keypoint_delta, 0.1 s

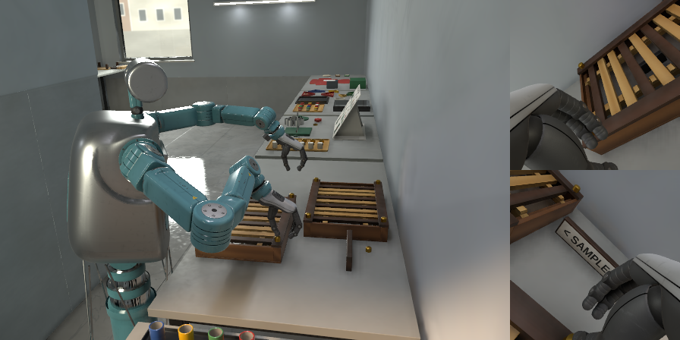R 65 595 1154, 1 100 1, 98 -1 -19, 25, tips 15 27 124, 24 67 125, 7 67 126. L 131 545 1600, 1 100 1, -100 1 -5, 27, tips 15 -26 124, 24 -68 125, 6 -68 125. Base. Camera 686, -1 33 95, 100 4 0

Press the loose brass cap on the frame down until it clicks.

R501516499494500500503500498t500499501i500500500m500500500 L501501500505500500496500499t500499500i500500500m500501500 B500500500
